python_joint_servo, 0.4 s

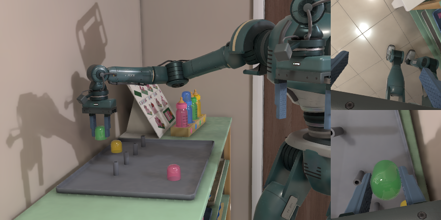R joints 49 60 -38 69 -114 96 137, 487 -515 123, 1 0 -100, 66 -75 0, 40. L joints -30 124 37 121 117 -77 48, 367 273 292, 0 0 -100, 0 -100 0, 110. Torso joints 390. Base. Camera 1007 837 468, -49 -85 -19, -86 51 -3
right.servo_j([0.860, 1.040, -0.671, 1.197, -1.983, 1.672, 2.399])
right.gripper.move(0.040)
left.servo_j([-0.517, 2.164, 0.651, 2.119, 2.035, -1.352, 0.833])
left.gripper.move(0.110)
torso.move(0.390)
base.move(0.000, 0.000, 0.000)

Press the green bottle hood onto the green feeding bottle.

right.servo_j([0.781, 1.270, -0.601, 1.254, -1.833, 1.688, 2.184])
right.gripper.move(0.036)
